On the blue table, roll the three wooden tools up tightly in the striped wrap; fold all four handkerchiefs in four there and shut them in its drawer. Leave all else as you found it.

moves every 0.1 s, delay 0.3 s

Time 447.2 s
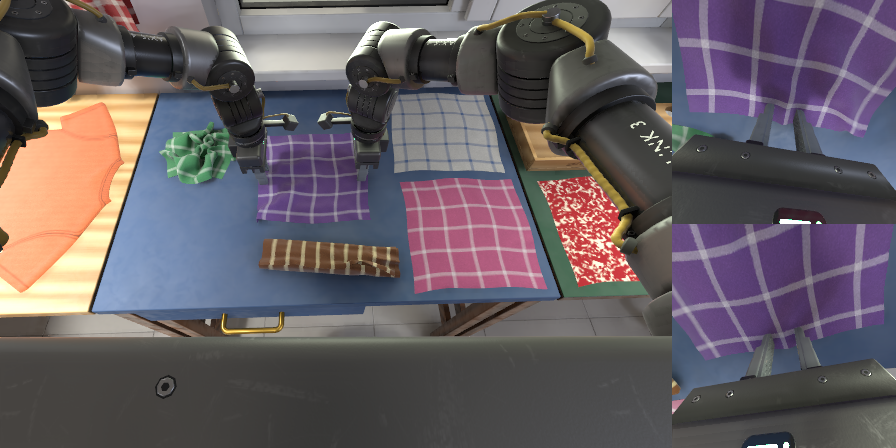C561 R518658365496600500496500600030e562562330 L462658363503600500505500400029e421554330 E500562

hold
R500503500500500500497 L500503501499500500496
hold
L500503500500500500500
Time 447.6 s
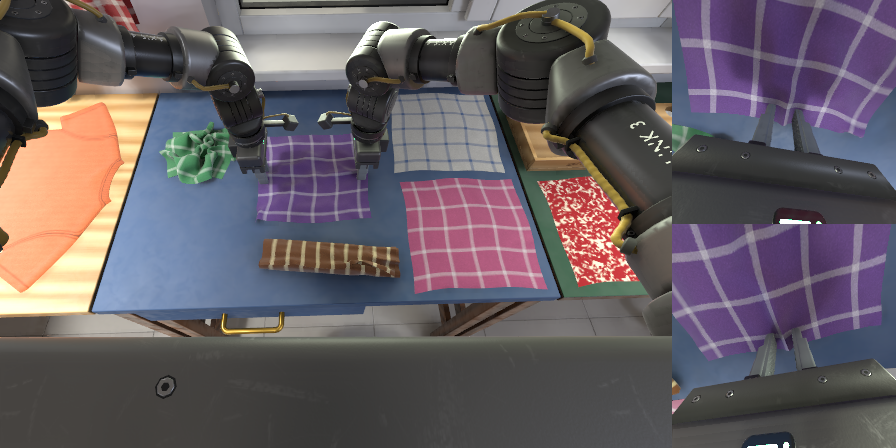C561 R518658365496600500496500600023e562562330 L462658363503600500505500400025e421554330 E500562

hold
R500503501500500500496 L500503500500500500496
hold
L500503500500500500497
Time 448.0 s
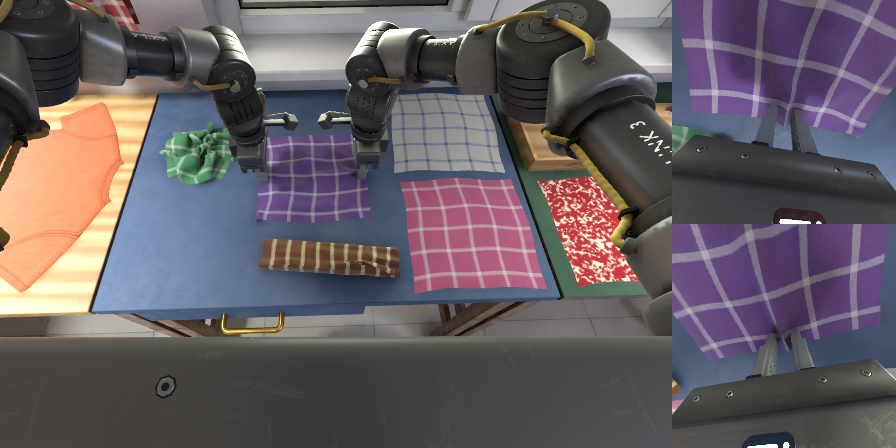C561 R518658365496600500496500600020e562562330 L462658363503600500505500400021e421554330 E500562

hold
hold
hold
hold
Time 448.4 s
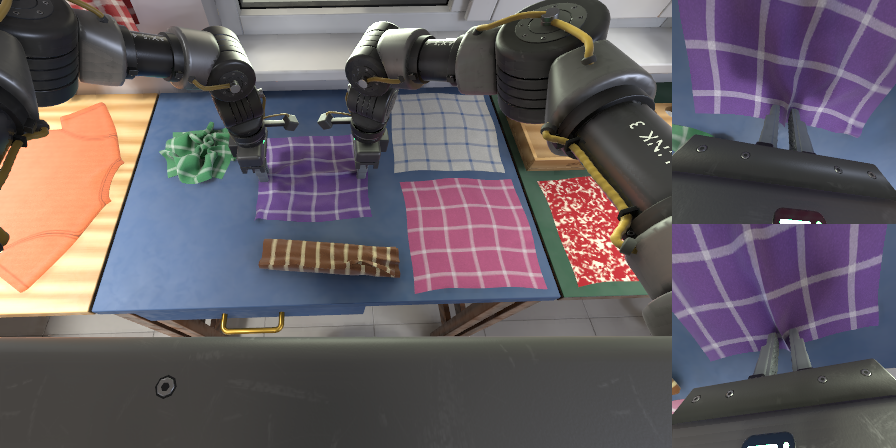C561 R518658365496600500496500600017e562562330 L462658363503600500505500400014e421554330 E500562

hold
L500503501499500500503
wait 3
L499503500
hold
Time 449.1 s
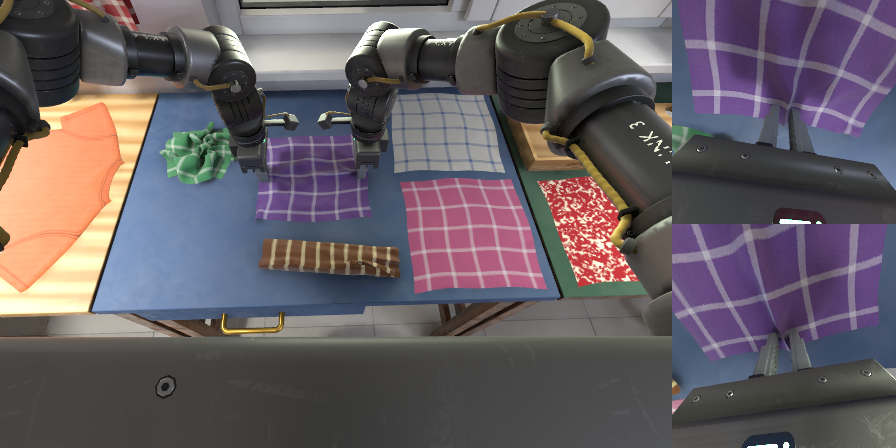C561 R518658365496600500496500600017e562562330 L462658363503600500505500400017e422555330 E500562

hold
L500503500500500500497
L500503500500500500492
L499503500500500500505
L499503500500500500508
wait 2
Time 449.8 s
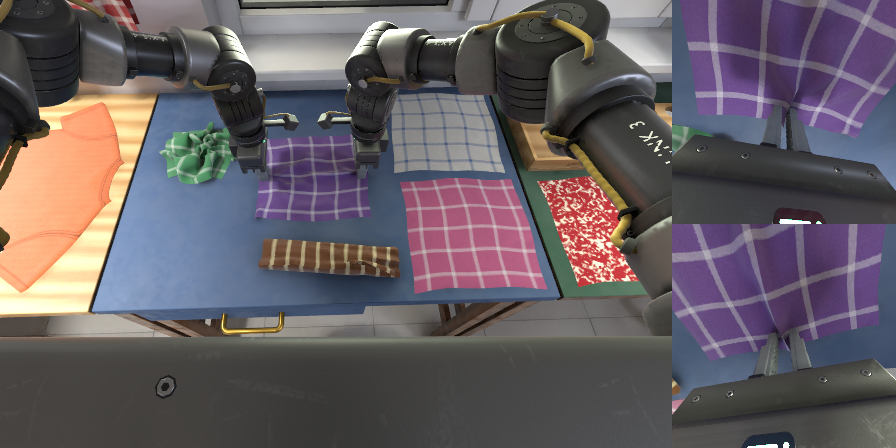C561 R518658365496600500496500600017e562562330 L462658363503600500505500400008e421555330 E500562

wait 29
R500503500500500500496 L500503500499500500496
hold
L500503500500500500496
hold
